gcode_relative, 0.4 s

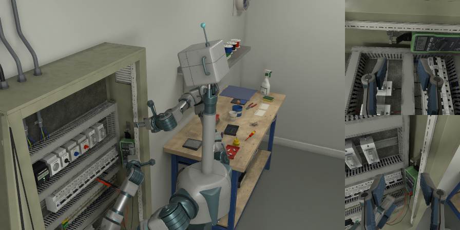R 389 -114 631, 88 -31 -36, -33 -94 0, 57. L 432 -85 468, 61 -79 1, 1 0 -100, 51. Base. Camera -484 1200 1427, 42 -80 -43, -89 -47 -1

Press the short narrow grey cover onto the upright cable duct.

T1 G91 G1 X-20.0 Y9.2 Z0.5
T2 G91 G1 X-29.5 Y16.9 Z1.2 A-0.2 B-0.2 C0.0 S57.7
